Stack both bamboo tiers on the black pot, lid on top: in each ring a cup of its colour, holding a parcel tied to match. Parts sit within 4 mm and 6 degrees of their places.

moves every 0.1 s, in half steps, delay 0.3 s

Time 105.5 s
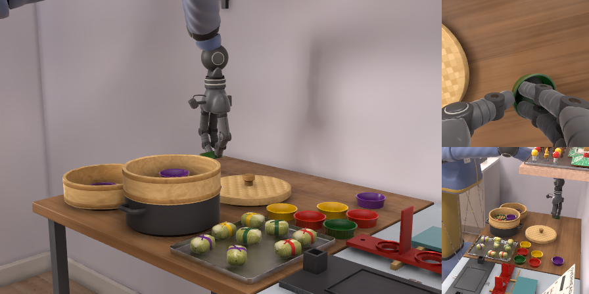C513 R494599666501600501445500583003t500488675i515513678m485514678e489461563

R471438392497462502500e512444402
R471438392497462502500e506444401
R470440390497464502500e502448401
R469442388498464501500e499452396
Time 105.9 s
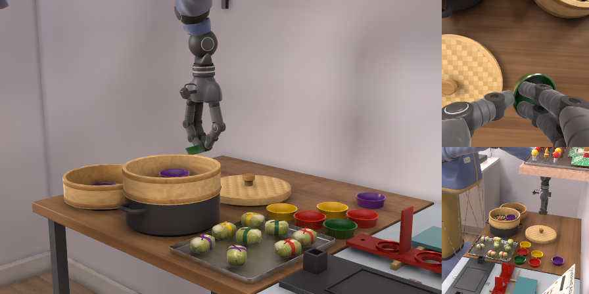C513 R487586641501600501424500565003t500488675i515513678m485514678e492446540

R468450387498462501500e496460395
R464462384497462502500e496472395
R459482385497464502500e498486399
R455502385498464501500e499502405
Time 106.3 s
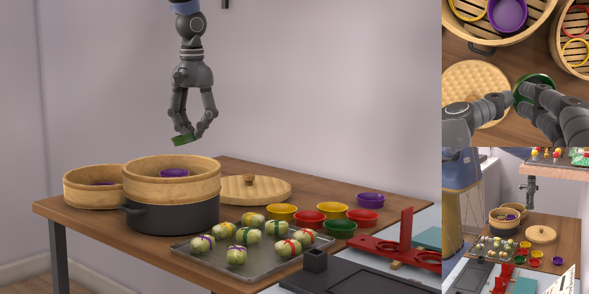C513 R481574616501600501409500541003t500488676i515513678m485513678e492435516

R455518392497468502500e512532407
R457528404497474502500e528578409
R467526429498480501500e528584425
R477520453498486501500
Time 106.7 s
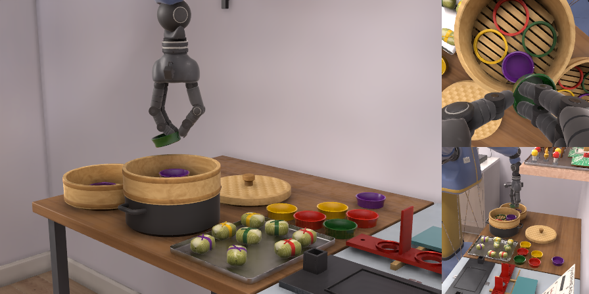C513 R471572591501600501401500514003t500488676i515513678m485513678e492435494

R485508479497492499500
R491502493
hold
hold
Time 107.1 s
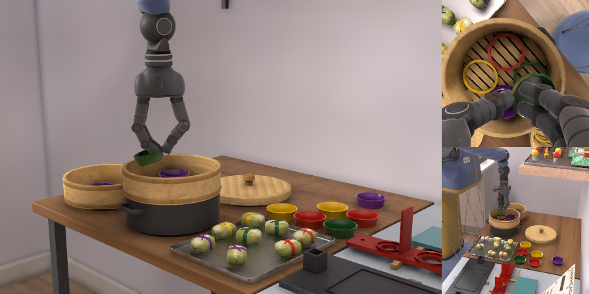C513 R465577577500600501400500500003t500488676i515513678m485513678e495446483

hold
hold
R497496502
R498496504
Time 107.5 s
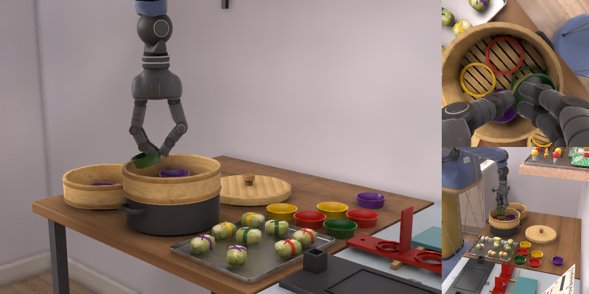C513 R465578576500600500400500500003t500488676i515513678m485513678e495446483

hold
hold
hold
R494512501
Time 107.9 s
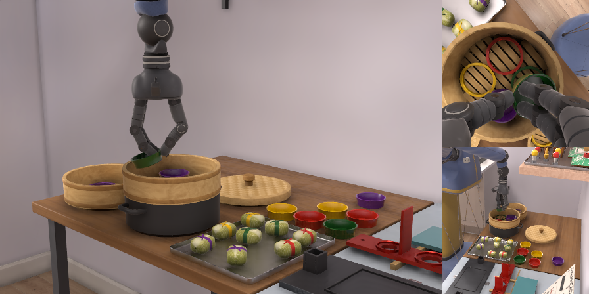C513 R465577576500600500400500500003t500488676i515513678m485513678e495446484

R489528502
R489540502
R489544502
R489538502t500506497i500491496m500490495e515544502
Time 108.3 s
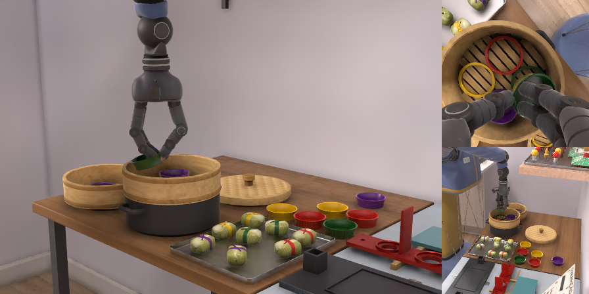C513 R464582577500600500400500500003t500488676i515513678m485513678e496448485

R493528500e515552491
R497522499e513546487
R503518501m500492497e508528493
R504514500e505518492
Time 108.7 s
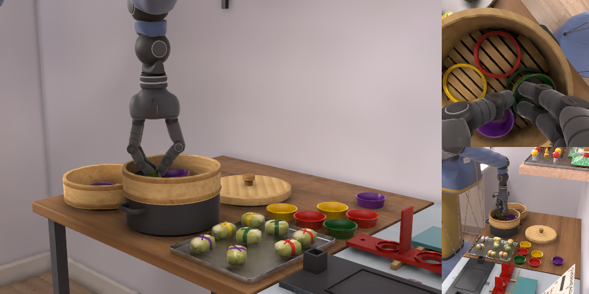C513 R463590577500600500400500500003t500487675i515513677m485512677e499457487

R503512501t500507498i500494498m500495498e504512491
R503506501t500503499i500498499m500498499
Rt500500499i500501500m500501500
R498498501t500499499i500502500m500502500
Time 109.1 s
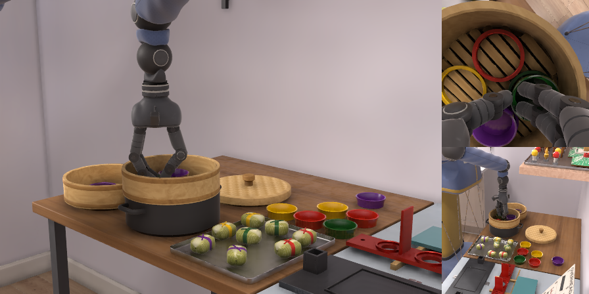C513 R464594577500600500400500500006t500484677i515512677m485512677e501461487

Rt500498499i500503500m500503500
Rt500497500i500504500m500504500
Rt500495500i500506500m500506500
Ri500505501m500505501
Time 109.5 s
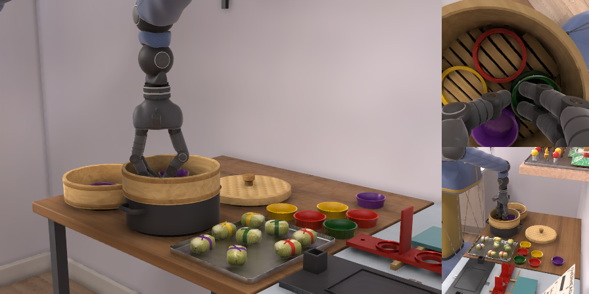C513 R464594577500600500400500500010t500482676i515515677m485515677e501461487

hold
Rt500499501
Rm500501500
hold
R498498501
